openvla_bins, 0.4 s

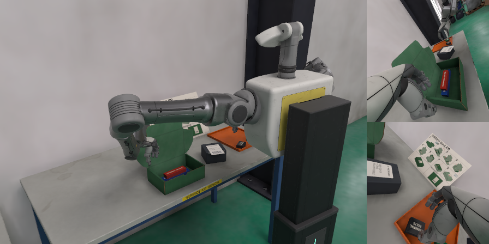R 354 60 1935, 4 92 39, -82 -19 54, 63, tips 12 11 134, 25 90 135, 7 90 135, -12 91 132. L -146 174 1487, 7 86 51, -29 50 -81, 44, tips 14 -21 134, 25 -81 135, 6 -81 135, -11 -82 131. Base. Camera 1726, -3 -92 -39

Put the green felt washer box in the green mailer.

175 125 186 128 119 125 156 128 128 128 128 128 128 128 128 128 128 128 128 128 128 128 128 128 128 109 128 128 128 128 128 128 128 128 128 128 128 128 128 128 128
